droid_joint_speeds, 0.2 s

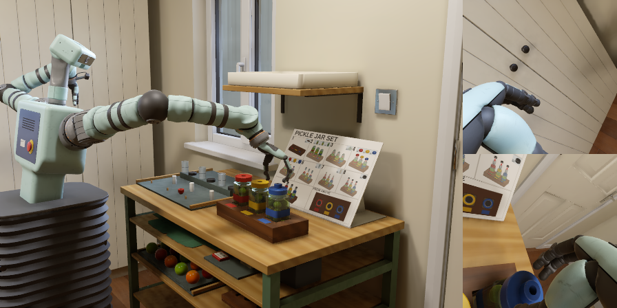R joints 102 103 -107 77 -120 65 -137, 484 -676 177, -1 0 -100, 52 -85 0, 43, tips 13 12 104, 20 70 105, 6 64 105. L joints 125 126 -77 131 -161 155 -160, 305 466 347, 0 -1 -100, -41 -91 0, 81, tips 13 10 103, 18 -89 104, 3 -90 105. Torso joints 199. Base. Camera -505 -1668 525, 62 76 -19, 77 -63 -1

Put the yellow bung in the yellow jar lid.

[0.11, -0.12, 0.15, 0.37, -0.24, 0.25, 0.10, 0.53, 0.000, 0.000, 0.000, 0.000, -0.006, 0.000, 0.000, 0.000, 0.000, -0.01, -0.01, 0.00, 0.00, 0.00, 0.01, 0.00, 0.00, 0.000, 0.000, 0.000, 0.000, 0.000, 0.000, 0.000, 0.000, 0.000, 0.000, 0.000, 0.000, 0.00]
